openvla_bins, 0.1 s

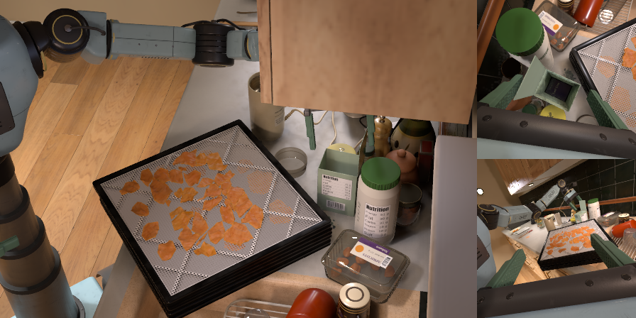R -429 109 1364, 80 -40 45, 60 61 -52, 110. L 214 -36 1592, 13 96 27, -97 6 23, 110. Camera 1291, -5 -71 -70

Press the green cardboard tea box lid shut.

128 128 128 128 128 128 255 119 127 130 135 126 126 255
